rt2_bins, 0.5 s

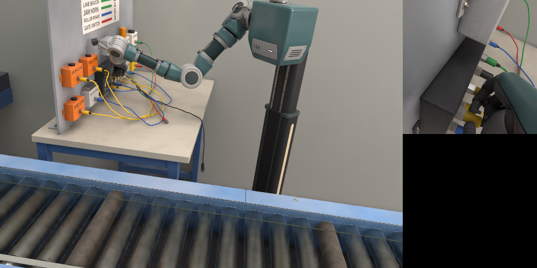R 522 -508 969, 23 -22 -95, -66 -75 1, 3, tips 16 35 106, 18 61 109, 7 45 63, -10 44 56, -22 42 50. Base. Camera 1140 988 1486, -56 -71 -43, -81 58 9

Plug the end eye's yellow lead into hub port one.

0 121 135 141 128 128 128 228 128 124 128 127 133 127 128 128 130 128 127 129 128 127 129 128 128 128
